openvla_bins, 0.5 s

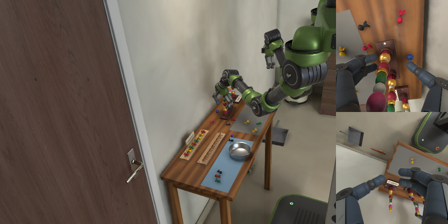R 647 -288 1961, 14 85 50, -4 51 -86, 25, tips 0 -21 129, 12 20 131, -12 20 130. L 347 -40 1927, 15 85 51, -68 -28 67, 60, tips 0 39 137, 12 -38 138, -12 -38 138. Base. Camera 1880, -15 -85 -51

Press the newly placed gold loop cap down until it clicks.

128 128 128 128 128 128 50 128 128 128 128 128 128 128 128 128 127 121 124 128 128 128 120 128 128 128 128 128 128 128 128 128 128 128 128
